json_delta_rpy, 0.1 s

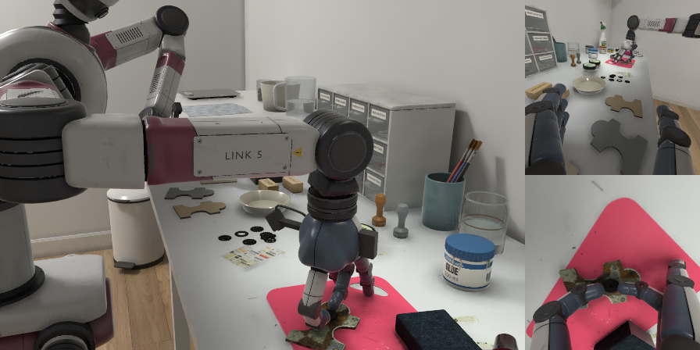R 553 -611 760, 3 3 -100, 76 64 4, 17, tips 0 -20 129, 23 87 141, 0 14 130, -23 84 143. L 479 -47 830, 28 -94 -18, -96 -29 5, 126, tips 0 76 145, 23 -74 147, 0 -74 147, -23 -74 147. Camera 298 -1119 1128, 29 91 -30, 95 -31 0

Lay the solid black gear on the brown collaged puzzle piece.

{"right": {"grip": 0.10, "thumb": {"thumb_x": 0.0, "thumb_y": -2.4, "thumb_z": 1.6}, "index": {"index_x": 0.0, "index_y": -3.0, "index_z": 1.0}, "middle": {"middle_x": 0.0, "middle_y": 3.0, "middle_z": 1.0}}}
